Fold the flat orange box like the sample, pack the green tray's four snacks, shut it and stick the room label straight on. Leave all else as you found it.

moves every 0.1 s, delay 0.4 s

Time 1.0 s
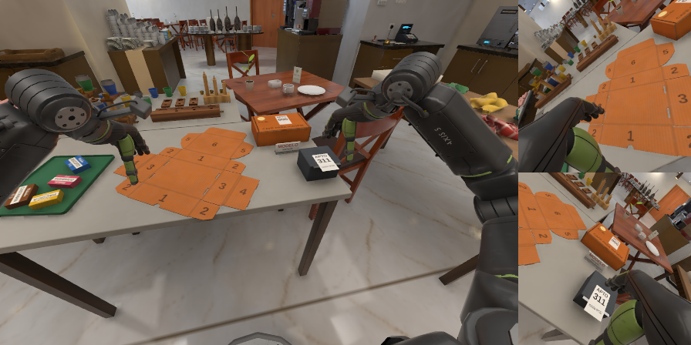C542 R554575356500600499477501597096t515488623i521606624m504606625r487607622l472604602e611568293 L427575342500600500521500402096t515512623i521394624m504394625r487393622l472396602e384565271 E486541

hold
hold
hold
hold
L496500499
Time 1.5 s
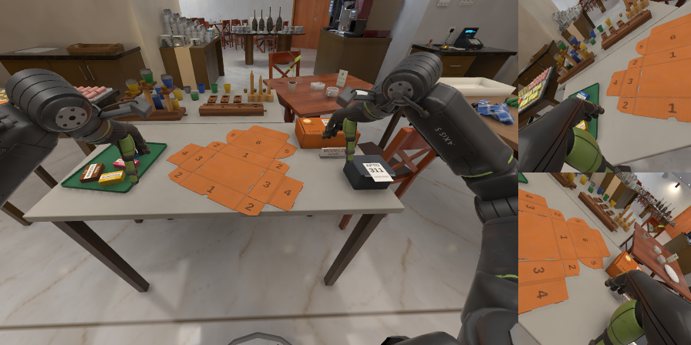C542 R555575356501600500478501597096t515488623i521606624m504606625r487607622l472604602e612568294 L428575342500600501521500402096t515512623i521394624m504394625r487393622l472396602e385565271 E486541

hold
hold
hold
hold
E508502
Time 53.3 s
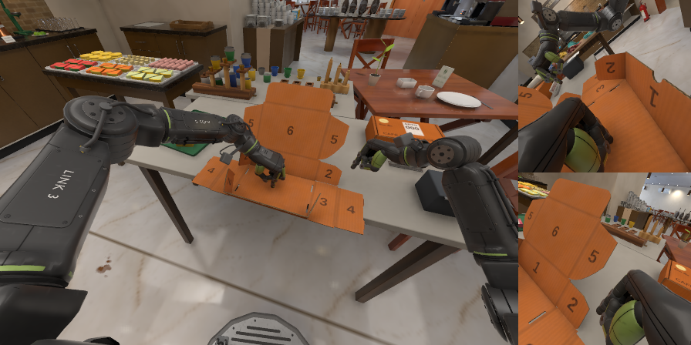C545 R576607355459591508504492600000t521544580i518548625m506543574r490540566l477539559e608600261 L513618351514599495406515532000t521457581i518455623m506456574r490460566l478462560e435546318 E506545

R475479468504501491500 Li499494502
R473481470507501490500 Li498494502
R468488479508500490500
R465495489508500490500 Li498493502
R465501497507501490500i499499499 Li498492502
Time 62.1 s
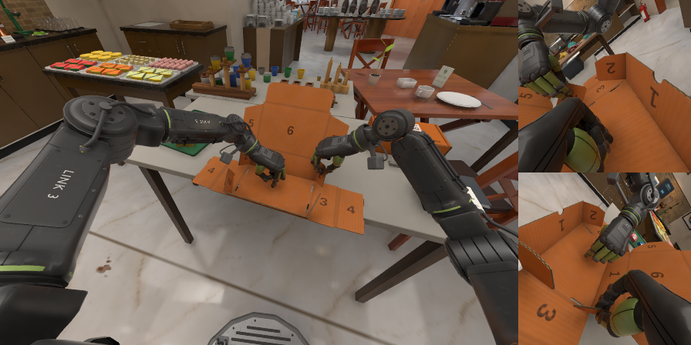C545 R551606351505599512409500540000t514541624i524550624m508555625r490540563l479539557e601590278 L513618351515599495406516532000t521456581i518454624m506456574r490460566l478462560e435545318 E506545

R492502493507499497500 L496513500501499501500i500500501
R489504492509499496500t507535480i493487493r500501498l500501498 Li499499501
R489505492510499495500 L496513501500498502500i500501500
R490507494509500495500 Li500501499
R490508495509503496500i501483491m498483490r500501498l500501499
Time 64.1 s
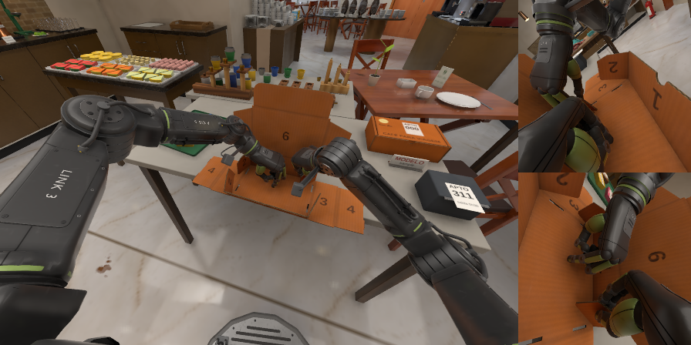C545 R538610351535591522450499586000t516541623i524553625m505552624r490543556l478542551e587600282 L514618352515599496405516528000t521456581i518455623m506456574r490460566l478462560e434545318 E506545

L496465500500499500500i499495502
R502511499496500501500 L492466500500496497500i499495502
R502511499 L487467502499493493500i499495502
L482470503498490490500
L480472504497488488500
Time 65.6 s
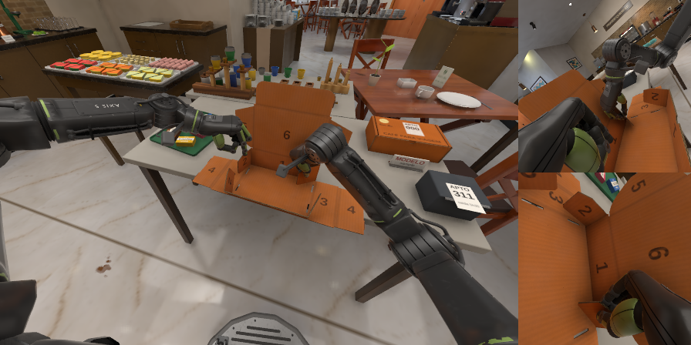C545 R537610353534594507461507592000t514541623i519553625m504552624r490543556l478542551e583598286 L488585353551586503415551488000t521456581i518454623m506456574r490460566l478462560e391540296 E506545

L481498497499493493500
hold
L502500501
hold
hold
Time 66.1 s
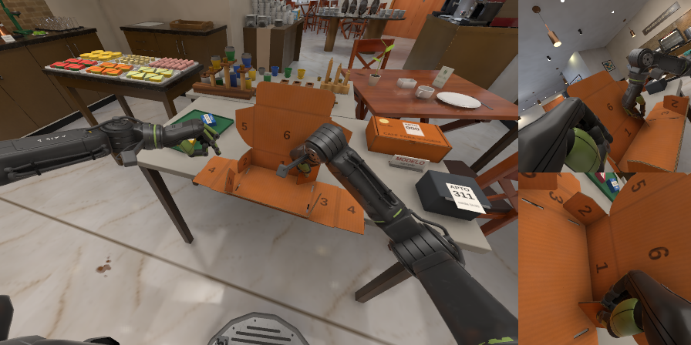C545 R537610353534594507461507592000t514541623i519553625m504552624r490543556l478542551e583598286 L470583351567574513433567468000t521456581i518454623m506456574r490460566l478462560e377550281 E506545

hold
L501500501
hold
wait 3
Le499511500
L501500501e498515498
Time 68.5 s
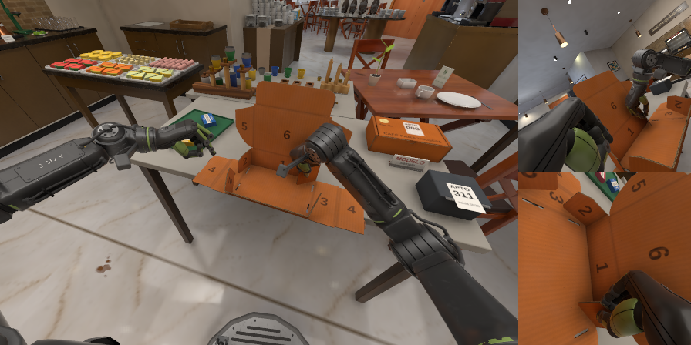C545 R537610353534594507461507592000t514541623i519553625m504552624r490543556l478542551e583598286 L470583351567573513433567468000t521456581i518454623m506456574r490460566l478462560e377567279 E506545

Lt496530542i502458503m499478542
Lt495554533i504454497m500445544l501499500
Lt496549516i505467496m501446529
Lt498528501m501463509
Lt499510498i504490497m501482500
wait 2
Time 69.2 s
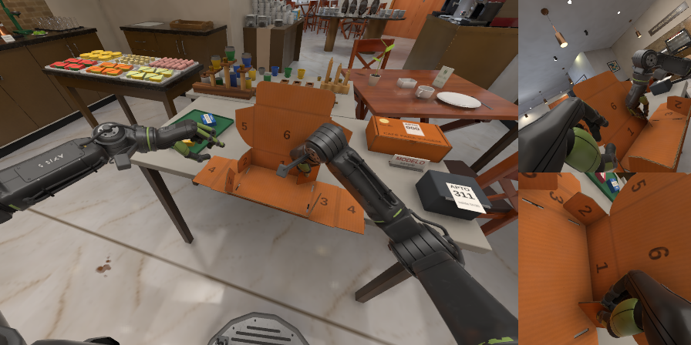C545 R537610353534594507461507592000t514541623i519553625m504552624r490543556l478542551e583598286 L470583351567573513433567468063t516493625i519409628m505423623r490460566l478461560e377567279 E506545

L491510499504496495500
L481521497509491491500i500497499
L476526496510489490500
L477525496510489490500
L479525496510489490500
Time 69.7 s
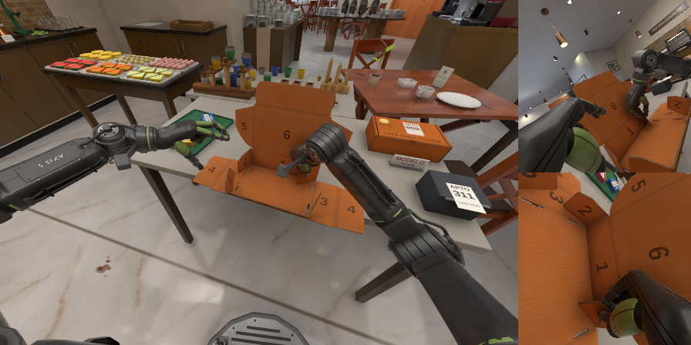C545 R537610353534594507461507592000t514541623i519553625m504552624r490543556l478542551e583598286 L469583351568572514434568468096t515512623i524397625m506394625r490460566l479461560e376568277 E506545

L481527495510489491500
L484529493511489490500
L486531490511489490500
L489532488511488490500
L492533487511488490500
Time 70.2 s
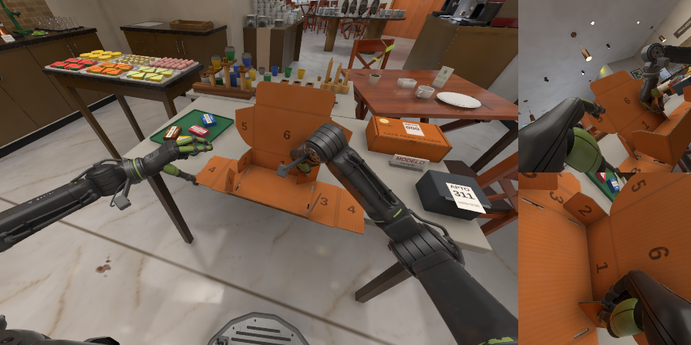C545 R537610353534594507461507592000t514541623i519553625m504552624r490543556l478542551e583598286 L457595350575553540455585471096t515512623i524395624m506394625r490460566l479461560e372578262 E506545

L495535488510488490500
L497535490510489490500
L499535495508492492500
L501535499505495495500
L502535503502497498500
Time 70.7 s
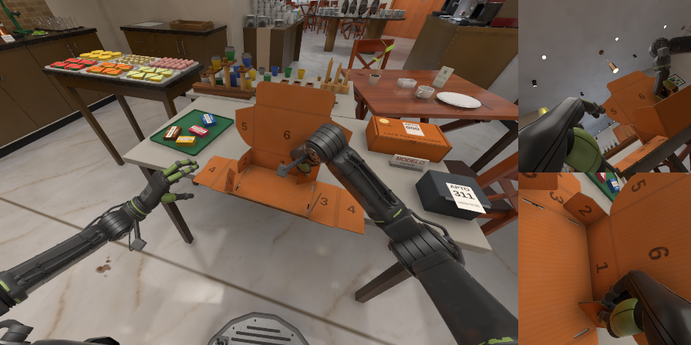C545 R537610353534594507461507592000t514541623i519553625m504552624r490543556l478542551e583598286 L449611345572528564479596481096t515512623i524395624m506394625r490460566l479461560e379599248 E506545

L503535504
L502534505
L502533505
L502522503
L502509502
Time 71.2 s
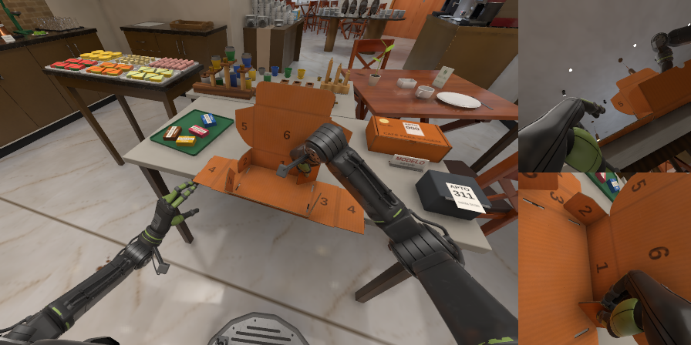C545 R537610353534594507461507592000t514541623i519553625m504552624r490543556l478542551e583598286 L449630344566513574491599490096t515512623i524395624m506394625r490460566l479461560e392614247 E506545

hold
hold
hold
hold
hold
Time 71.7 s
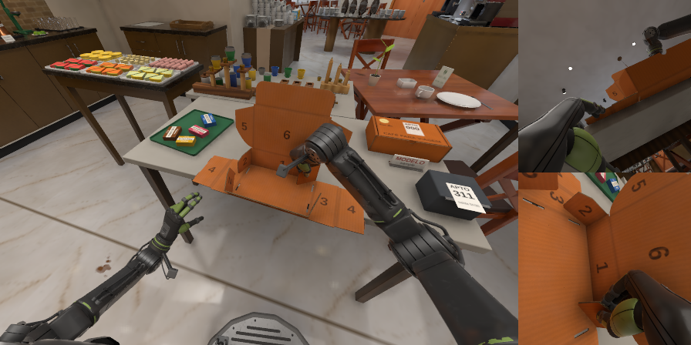C545 R537610353534594507461507592000t514541623i519553625m504552624r490543556l478542551e583598286 L449641345566513574491599490096t515512623i524395624m506394625r490460566l479461560e397618250 E506545

L500499501
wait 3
L504500511
L508500522
L511500527500501500500
L510498524
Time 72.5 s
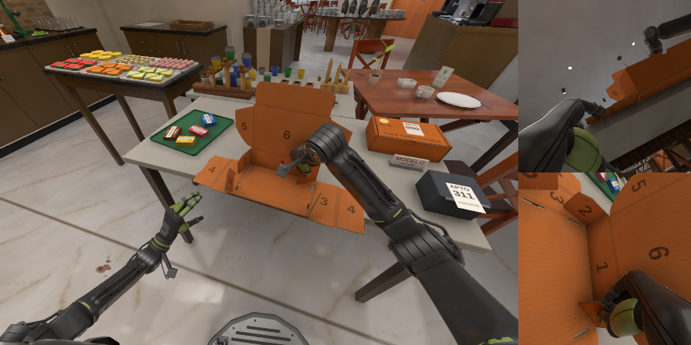C545 R537610353534594507461507592000t514541623i519553625m504552624r490543556l478542551e583598286 L449641345566514574491599489096t515512623i524395624m506394625r490460566l479461560e397618250 E506545

L506485515499500502500
L503471505496500504500
L502463498492502506500
L505460495489504508500m500499500
L508463494487504509500
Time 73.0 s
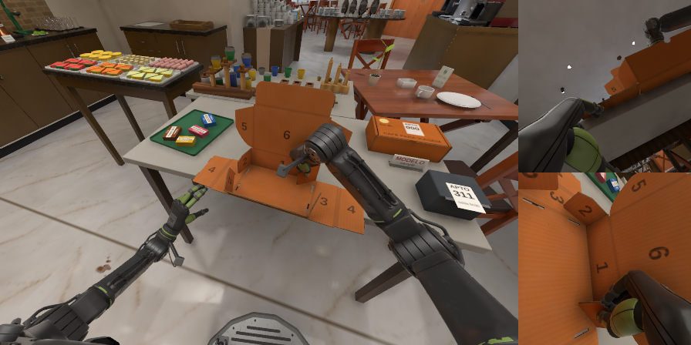C545 R537610353534594507461507592000t514541623i519553625m504552624r490543556l478542551e583598286 L453640355567514573491599490096t515512623i524395624m506394625r490460566l479461560e401619258 E506545

L511466494486504509500
L515468493485505508500i501496499
L517470493484504508500i501496499
L519473494483503507500i502496499
L520477494483501506500
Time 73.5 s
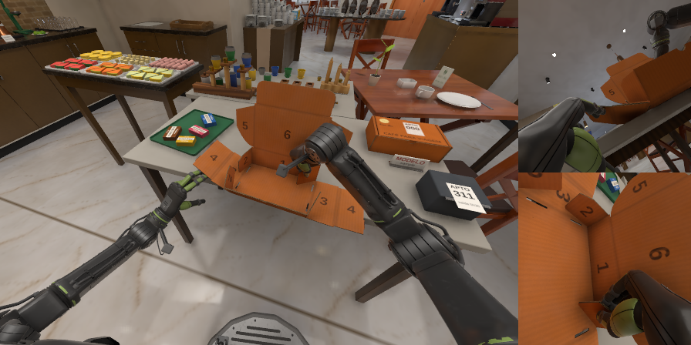C545 R537610353534594507461508592000t514541623i519553625m504552624r490543556l478542551e583598286 L455622353566536566477593473096t515512623i523397625m506394625r490460566l479461560e383603253 E506545

L522479494484499505500
L524481493484498504500
L527482493485496502500
L527483494487495501500
L518490496492496501500
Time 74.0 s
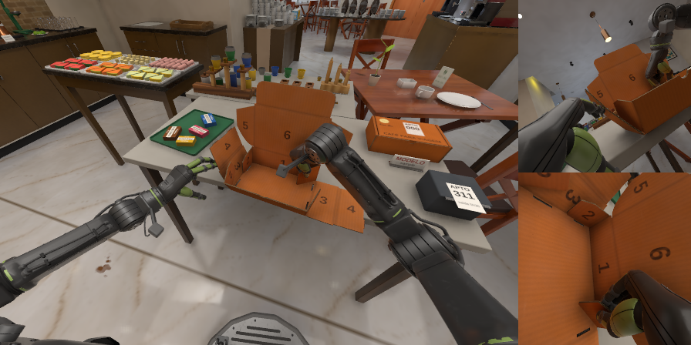C545 R537610353534594507461508592000t514541623i519553625m504552623r490543556l478542551e583598286 L464609349563562548463577448096t515512623i523394624m506394625r490460566l479461560e375587259 E506545

L507496499
hold
L501500501
Rt506536479i500481490 L502500501i502499500
Rt507537478i500480490m500484491 L508497502497497501500
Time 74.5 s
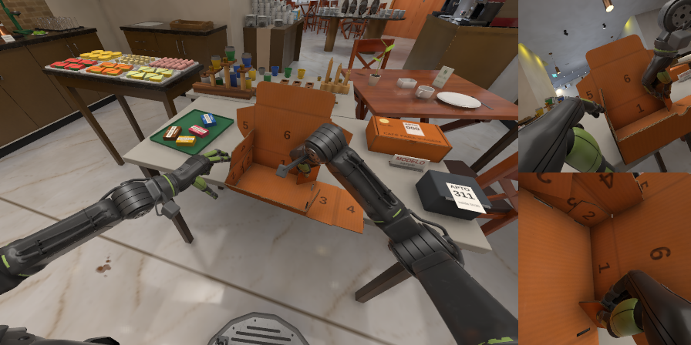C545 R537610353534594507461508592000t514541623i519553625m504552623r490543556l478542551e583598286 L474601345557573537465563430096t515512623i523393624m506394625r490460566l479461560e378589265 E506545

L515493503494493501500i502500500
L520490504493491501500
L519491505495491501500i501500500
L514497505504494499500t500493502i501503501m500504500r500500499l500500499
L509504506513498496500t500485504i500507502m500508501r500500497l500500497
L506507507517500495500t501471504i500514503m500515501
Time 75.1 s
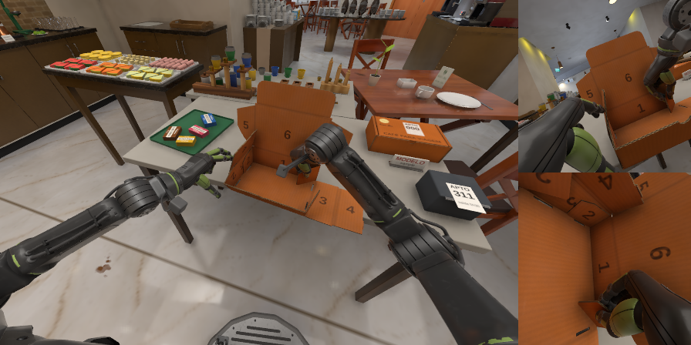C545 R538610353535594507461508592000t516541623i523553625m506551623r490543556l478542551e583598286 L478600345554575537470559425096t515512623i523395624m506394625r490460566l479461560e383595269 E506545

L505508507517501495500t501467502i500516503m500517500r500500497l501499497
L506506507515503496500t502461498i500518502m500519499r500500497l501499498
L507503507512507497500t501476499i501510501m500509500l501499498
L509500504505512501500t502487497i501508498m500505499r500500497l500500498
L511499501500515506500t502491496i501515497m500509498
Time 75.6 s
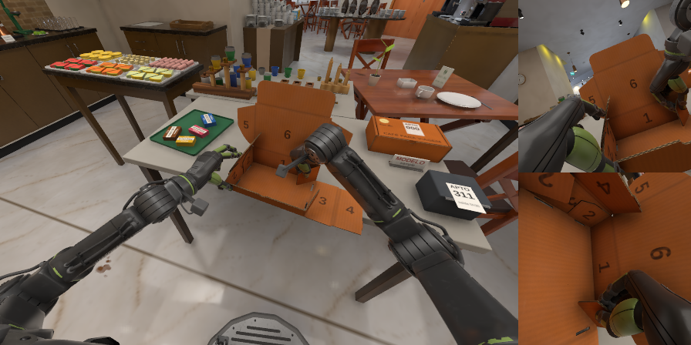C545 R538610353535593507461508592000t516541623i523553625m506551623r490543556l478542550e583598286 L483599349556565552479571433074t515495627i522406628m506405626r490460563l478461557e392609264 E506545

L512502500499514509500t501501499i500503500m500502499r500500501l500500501
L511508500500513510500t500505501i499496501m500496500
L510512500500513512500t501508502i499492501m500490501
R501508500 L507513501500511513500t500509501i500495500m500490501
L503511502500508512500t501526497i502485498m500483500r500500502l500500502
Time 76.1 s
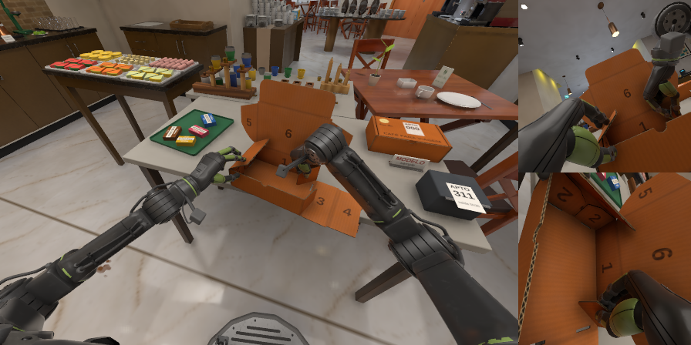C545 R538610353535593507462508592000t516541623i523553625m506551623r490543556l478542551e583598286 L487599350564560549467578447034t514472625i522425628m506423624r490460560l478460554e387599271 E506545

L501509502500505511500t501533495i503478495l501501503
L501507501500504510500t501521497i503476493m500494499r500500502
L501506500500504510500t500506499i502482493m500502500r500500502l500501502
L501506501499505510500t500496501i501490496r500500502
L500506501498506511500i500502501m500505501l500500501
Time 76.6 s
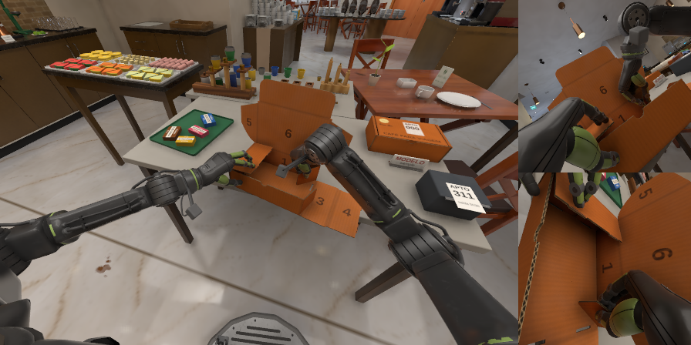C545 R538610353535593507461508592000t516541623i523553625m506551623r490543556l478542550e582598286 L490605349558572538443569457069t515491626i522409628m506406626r490460563l478460557e383580283 E506545

L499506501498506511500i499506503m501505500
L499506501498506512500t500499500i499507503m501505500
L499505501497506512500m501506500
L499503503496507512500m501506501
L498502503496507512500
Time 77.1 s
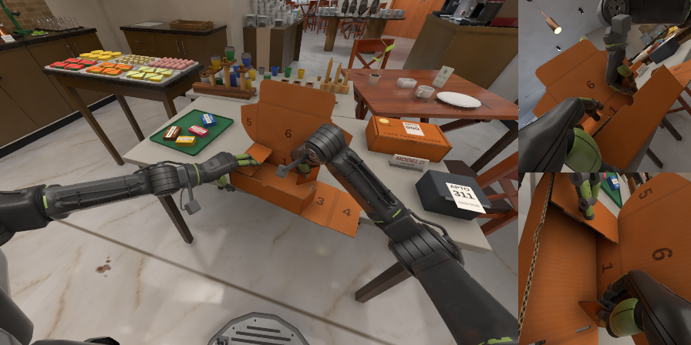C545 R538610353535593507462508592000t516541623i523553625m506551623r490543556l478542550e582598286 L489608350547582533427557463092t515503624i524389622m506402625r490460565l478461559e384563291 E506545

L497502504497506512500i500503501r500499501
L497502503497505510500i500506501e529460510
L498502503497505509500i500508501m500504500r500500501e522474507
L498501503497506508500i500507500e515486505
L498501505497508507500i500504500m499504500e510495505
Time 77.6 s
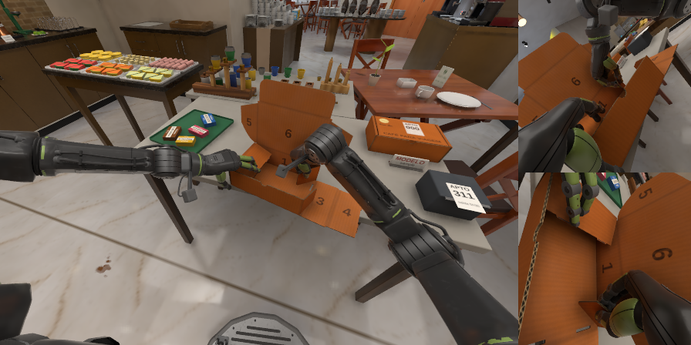C545 R537610353535594507461508592000t516541623i523553625m506551623r490543556l478542550e582598286 L487609351533591525413540470087t515502624i523395624m507405625r490460565l479461559e397534299 E506545

L497502507497509507500m499504500e513496507
L497503508497511508500e517495509
L497503510496513508500e520497511
L498502511498514507500t500493500i500505500m499501500e517503511
L501503511503514505500m499500500e508510508
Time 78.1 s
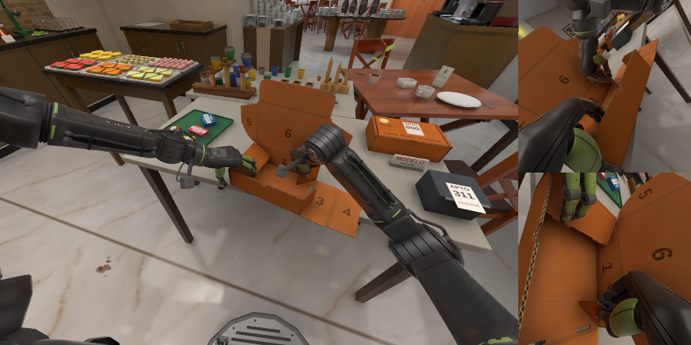C545 R537610353535594507461508592000t516541623i523553625m506551623r490543556l478542550e582598286 L485610353522596519405525480082t515502624i523404625m507405625r490460566l479461559e405527302 E506545

L503503510508514503500t500494500i500505500m500499500e501515507
L504503510510514502500t500494500i500505500e498517506
L504502511510514501500t500494500i501500500e499518506
L505502511509514501500t500494500e500517505
Rt502523490i498489495m499491495 L505501510510514501500t500495500i500499500e500518506
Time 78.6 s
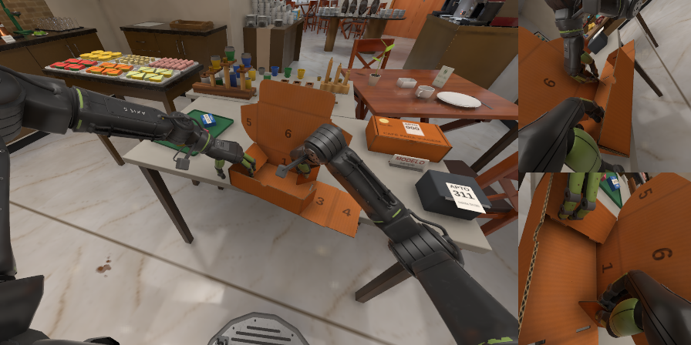C545 R537610353535594507461508592000t516541623i523553625m506551623r490543556l478542550e582598286 L484610357514598516401513504074t515496624i523409625m506406625r490460566l479461559e411529307 E506545

Rt500502500i500499500m500499500 L505501510510515501500t500495500e500518505
Rt500498500i500502500m500502500 L503501509508512501500e501514504
Rt500497499i500504500m500504500 Lt500496500
R501496500t500492499i501510500m500510500r500499502l500499502
R500477498t500487500i500513500m500515501r500498504l500498504 L501499498501500500500t499497500
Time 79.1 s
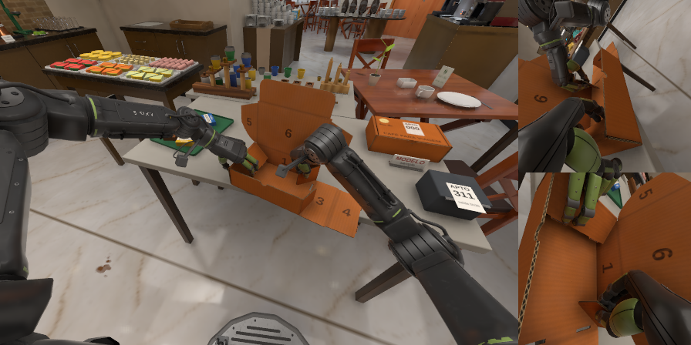C545 R537611353535594507461508592000t516540624i523553625m507551623r490543556l478542550e582598286 L486611363517594529406508532067t515489624i525408625m507405625r490460566l479461559e411538309 E506545

R496467496500497502500t500487500m500512502r501497505l501497504
R490474493499490504500t500494501r500499506l501499505 Lt500499500i500503500m500502500
R485486490498484505500t500500501i500501500r500500504 L500500499t500496500i500505501m500504500r500500498l500500499
R483494489498482505500r500501503l500500503 Lt501495500i500506501m500504500l500500498
R484501490498482506500r500500502 Lm500504500r500500498
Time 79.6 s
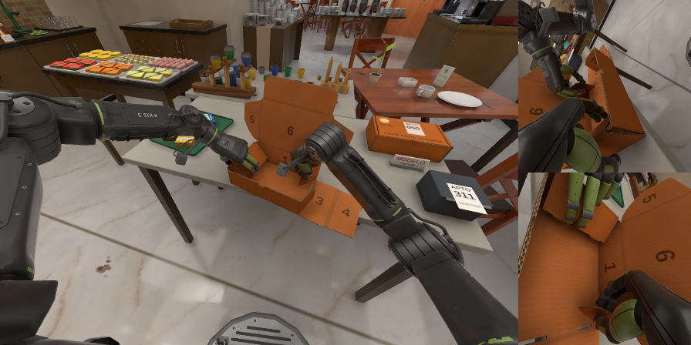C545 R537607352534594505461509592021t515528624i524564625m507564624r490542559l478540553e581595287 L487611364519593533409505540062t515484624i524408625m507405625r490460566l479461559e410539309 E506545

R488511492498482506500r500500502l500500502 Lt500496499i500505500r500499498
R492518493499482506500 Li500504500m500503500
R494521494498482506500r500499501l501500501 Lt500497500i500505500
R495520495498482506500r500499501 Lt500497500m500502500
R495521496498482505500 Lt500496500m500502500
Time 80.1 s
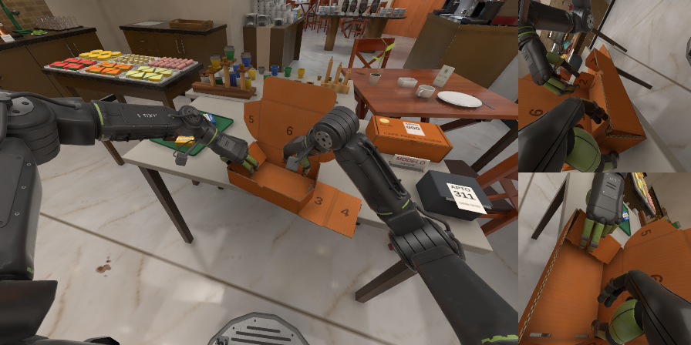C545 R529603348522597510435507576027t515526625i523567625m507567625r490541564l478539558e582597286 L487611364520592533408505540053t516479624i524412626m507410625r490460564l478461558e411539309 E506545

R496520496499485504500 Lt500495499i500505500m500503500
R498518497500492503500 Lt501493499i500506500l501500499
R500515499500498501500 Lt501492499i500507500m500503500r500500499
R500512499 Lt501491498i499508499m500503499
R500508499 Lt501490498i499508499m500504499l500499499
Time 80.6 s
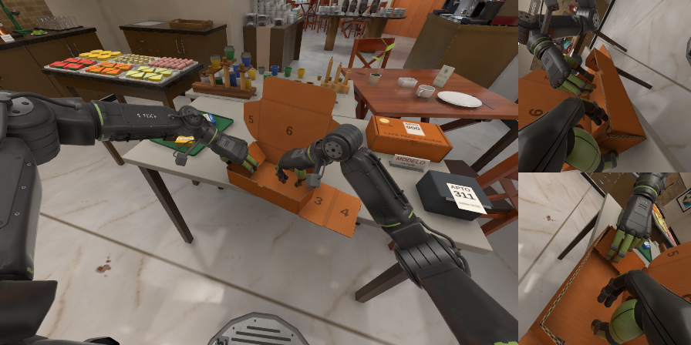C545 R525614345509599512413502550026t515526625i523567625m507567625r490540566l479539560e585603280 L487611364519592533408505540050t515478624i524414626m507413625r490459563l478461557e410539309 E506545

Lt501488497i499508499m500504499r500500499
Lt501486497i500508500m500504500
Rt500502500i501501501 Lt502485497i500508500m500504500l500500499
Rt500502499 Lt502484496i500508499m500504499r500500499
Ri501502501 Lt502483495i499509499m500505499
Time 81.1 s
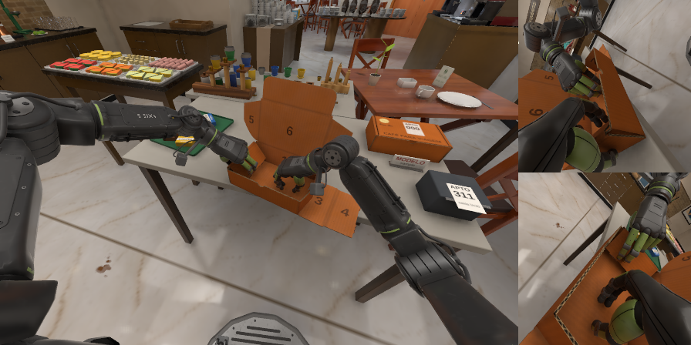C545 R524619346507599513411500546027t515525625i523566625m507567625r490540566l479539560e585604279 L486611365519592533408505540042t515475624i523418625m507418624r490459562l479460556e411540309 E506545

Rt500503499 Lt502481495i499509499m500505500
Ri501504501 Lt502481495i499508499m500504500
R502508498t500503500 Lt502480494i500507499m500504500r499499499l500500499
Ri501505501 Lt502478493i500508499m499505499
Lt502477493i500508499m499505499
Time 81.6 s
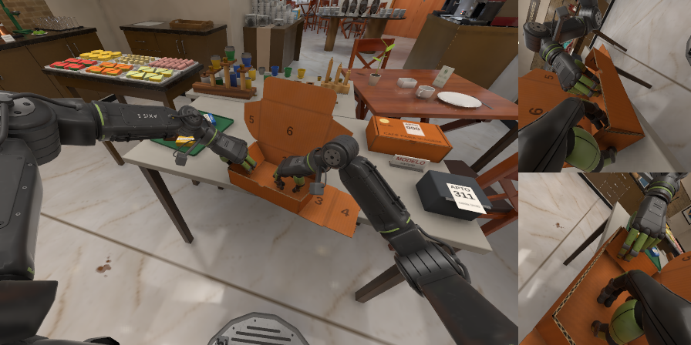C545 R524619346506599513411500546026t515525624i524565625m507567625r490540566l479539560e585604279 L486611365519592533408505540032t515471623i523424625m506425623r490459561l479460555e411540309 E506545

Rt501503500i501506502 Lt503476492i499508499m500505499r500500499
Lt503476491m500504499l501499499
Rt501504500i501507502 Lt503476490m500504498
Lt503473489i499508498m500507498
Ri501509502 Lt503472489i499508498r500499499
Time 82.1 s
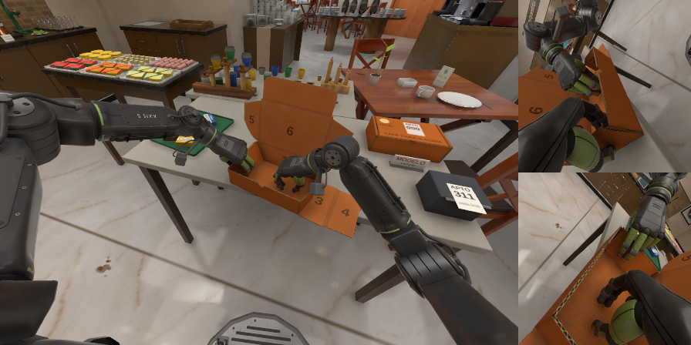C545 R524619346506599513411500546026t515526624i524565625m507567625r490540566l479539560e585604279 L486611365519592533408505540023t515468623i524430625m506430624r490458560l478460554e411540309 E506545

Lt504472488i499508498
Rt501505499i501510502 Lt504471487m500505498
Lr500500499l500500499
Ri501511502 Lt504471486i500505498m500505498
Ri501512502 Lt504471485i500506498
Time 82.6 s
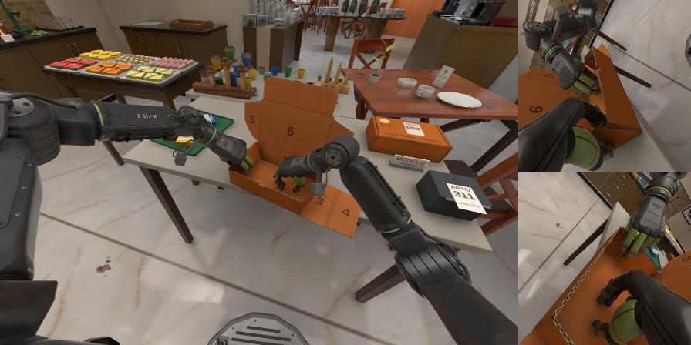C545 R525619346506599513411500546026t515525625i523564625m507567625r490540566l479539560e586604279 L486612365519592533408504540015t515464623i523435624m506434623r490458559l479459553e411540309 E506545

Ri501513502 Lt504470485m499506498
Rt502504499i502514502 Lt504469484i499507498m499507497r500499499
Ri502514502 Lt504469484i499508498
R500508499i502515502 Lt505468483m500508497
Rt502503500 Lt505467482i499509497r500500499l500499499
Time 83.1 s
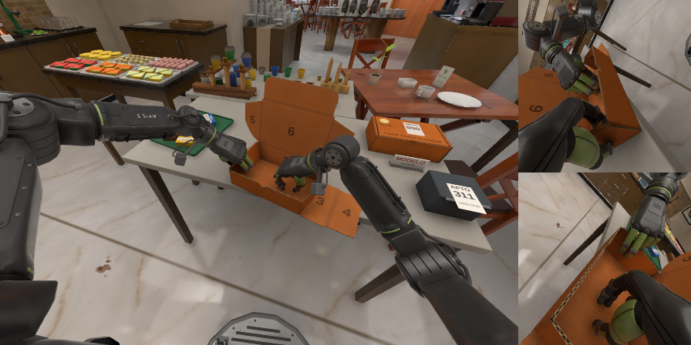C545 R525619346506599513411500546024t514527624i523564625m507567625r490540566l479539560e585604279 L486612365519592533408504540013t515462623i523436624m506434622r490458558l478459552e411540309 E506545

Ri502516502 Lt505466481m500508496
Rt501502500i502515502 Lm500508496
Ri502514502 Lt505466480m499509496
Rt501501500 Lm499508497r500500499
Ri502512502
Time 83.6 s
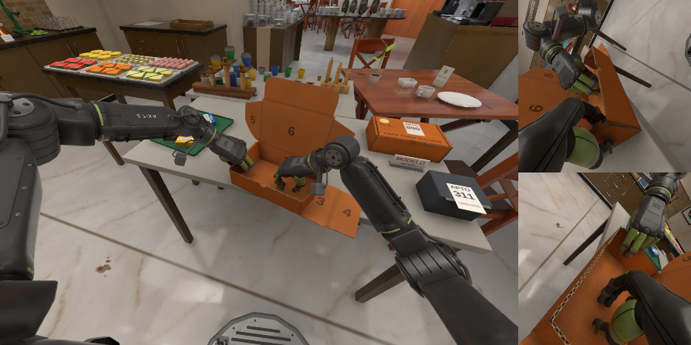C545 R525619346506599513411500546025t515528624i523567625m507567625r490540566l479539560e586604279 L486612365519592533408504540010t515461622i522437623m506436622r490457557l478458552e411540309 E506545

Rt501500500i502512503
hold
hold
Rt499499500
hold
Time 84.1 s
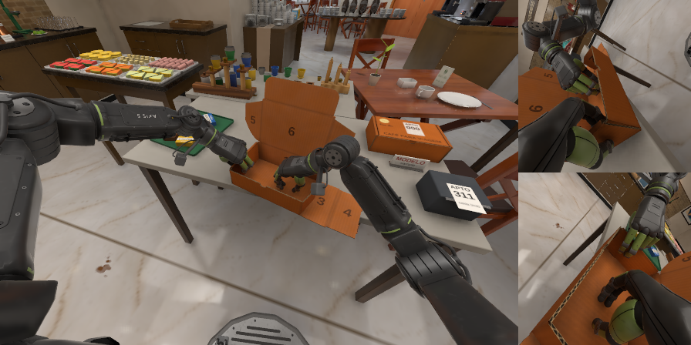C545 R525619346506599513411499546025t516528624i524568625m507567625r490540566l479539560e585604279 L486612365519592534408504540008t515461622i522439623m505437622r490457557l478458551e411540309 E506545

Li500506498
Ri502514502
Rt500499500
Lt504466481
Ri502515502
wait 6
Ri503516501 Li499505499
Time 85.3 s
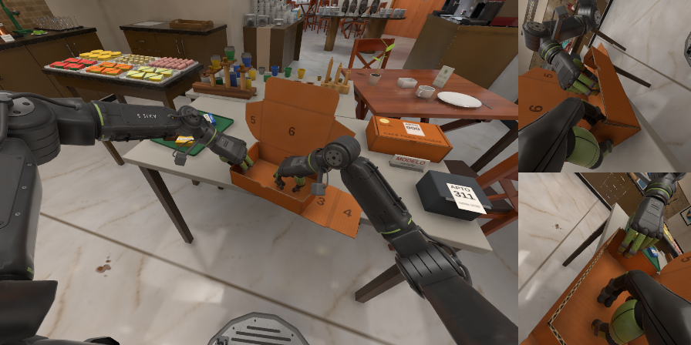C545 R524619346505599513411498546026t515526624i524567626m507567625r490540566l479539560e586605278 L486612365518592534408504540008t515461622i523439623m505437622r490457557l478458551e411539309 E506545

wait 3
Rt500502500i500504501m499499500 Lm500508496
Rt500508499i499498500m499496499r500500498l500500498 Lt503467481
Rt501514497i499494499m499494498r500500497
Ri499494499m500494498l501500497
Rt502509498i500497500m500498499r500500497 Lt504463479i499510497m500512495
Rt500499500i501501501m500501500r500500497l501501497 Lt503464480
Rt499487503i501508503m500506502r500500502l500500502 Li499511497m500513495
